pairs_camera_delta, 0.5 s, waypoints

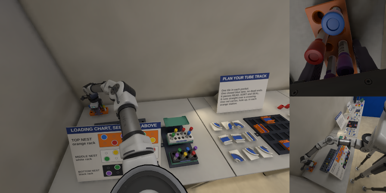R -370 116 823, -2 75 66, -18 -66 73, 50. Base. Camera 1464, 0 -74 -67

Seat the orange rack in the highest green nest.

position x=+12 y=-10 z=-15 rotation rx=-0.1 ry=+0.6 rz=+0.1 grip=-9 | base forward=+1 left=+0 turn_left=+0.0
